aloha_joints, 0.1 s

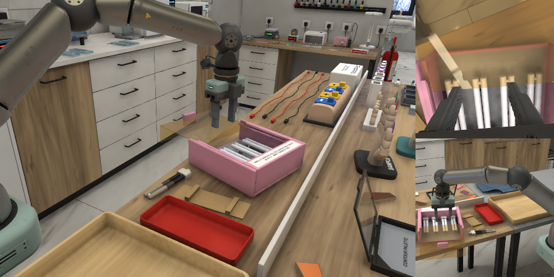R joints 2 48 -50 73 36 75 54, 576 -303 940, 1 0 -100, 96 -27 1, 56. Torso joints 439. Camera -198 -680 1283, 79 44 -42, 50 -87 3
[0.034, 0.831, -0.871, 1.279, 0.631, 1.304, 0.947, 0.51, 0.439]

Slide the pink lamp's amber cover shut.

[-0.058, 0.815, -0.869, 1.306, 0.621, 1.291, 1.029, 0.54, 0.439]
